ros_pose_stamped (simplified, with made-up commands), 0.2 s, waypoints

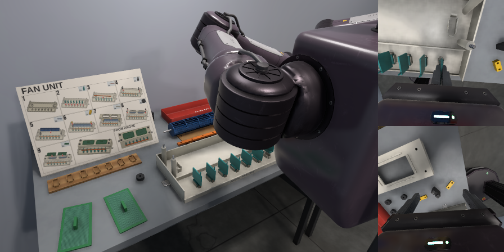R 484 -319 130, 0 0 -100, -100 5 0, 110. L 411 -111 56, 0 1 -100, 18 -98 -1, 3. Base. Camera -198 417 569, 81 -30 -51, -34 -94 1
right_pose: {position: {x: 0.4842, y: -0.3185, z: 0.1298}, orientation: {x: 0.688, y: -0.726, z: -0.001, w: 0.001}}
right_gripper: {position: 0.1100}
left_pose: {position: {x: 0.4114, y: -0.1108, z: 0.0563}, orientation: {x: -0.996, y: -0.088, z: 0.002, w: 0.004}}
left_gripper: {position: 0.0030}
base: {forward: 0.0000, left: 0.0000, turn_left: 0.000}

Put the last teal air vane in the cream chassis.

right_pose: {position: {x: 0.4841, y: -0.3184, z: 0.1298}, orientation: {x: 0.688, y: -0.726, z: 0.000, w: 0.001}}
left_pose: {position: {x: 0.4111, y: -0.1114, z: 0.0505}, orientation: {x: -0.996, y: -0.088, z: 0.002, w: 0.004}}
left_gripper: {position: 0.0000}
